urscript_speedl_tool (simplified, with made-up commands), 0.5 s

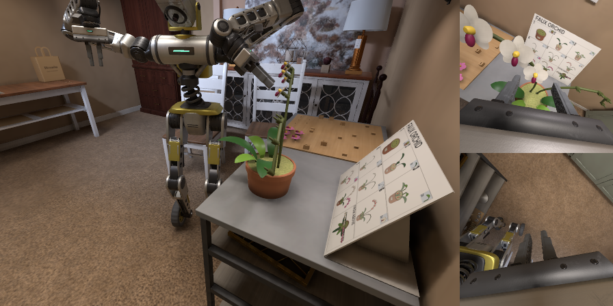R -520 79 905, -2 99 -14, -94 -7 -35, 19. L 125 115 696, 74 65 -20, -23 -5 -97, 64. Base. Camera 1244, 0 46 89, 100 0 0

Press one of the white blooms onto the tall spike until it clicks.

right: speedl(in_tool([0.000, 0.000, 0.000, 0.00, 0.00, 0.00]), a=5)
right: rq_move(210)
left: speedl(in_tool([0.023, 0.045, 0.004, 0.30, -0.47, -0.40]), a=5)
left: rq_move(107)
set_base([0.000, 0.000, 0.000])
